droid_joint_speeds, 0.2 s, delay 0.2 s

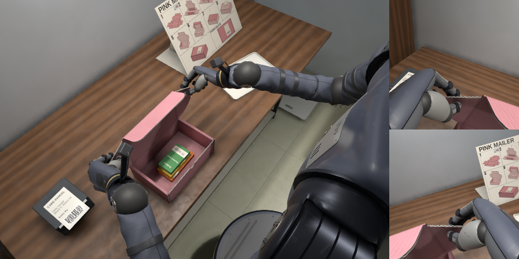R joints 14 27 -34 115 3 -59 94, 553 -93 969, 39 63 -67, 85 -52 0, 0, tips 14 38 124, 23 49 124, 6 52 126, -10 40 61, -21 40 55. L joints 2 36 -15 117 19 -51 82, 546 214 969, 41 -62 -67, -83 -55 0, 0, tips 14 -37 123, 23 -48 125, 9 -52 125, -10 -40 63, -21 -39 57. Torso joints 789. Base. Camera 136 355 1648, 36 -43 -83, -78 -63 -2

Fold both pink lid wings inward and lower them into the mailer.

[-0.16, -0.57, -0.14, 0.01, -0.99, -0.59, 0.40, 1.00, 0.000, 0.000, 0.000, 0.000, 0.000, 0.000, 0.000, 0.000, 0.000, 0.000, 0.000, 0.000, -0.002, 0.005, -0.006, -0.14, -0.65, -0.10, 0.21, -1.11, -0.52, 0.39, 1.00, 0.000, 0.000, 0.000, -0.001, -0.003, 0.005, -0.001, 0.005, -0.004, 0.000, 0.001, -0.008, -0.002, -0.001, -0.008, -0.002, 0.000, 0.000, 0.00]
